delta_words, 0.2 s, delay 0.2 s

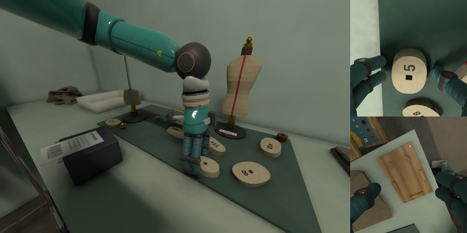R 448 -35 -246, 0 100 0, -83 0 -55, 72, tips 0 -46 146, 12 44 146, -12 44 146. L 67 227 234, 13 98 -11, 52 2 86, 58, tips 0 38 145, 12 -38 146, -12 -38 147. Base. Head 52 24. Camera 1056, 0 40 92, 100 0 0

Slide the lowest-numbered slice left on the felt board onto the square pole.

R right 0 open 1i500500500m500500500 L down 4 tipaway 0 close 24t500493500i500506500m500508500 B500500500
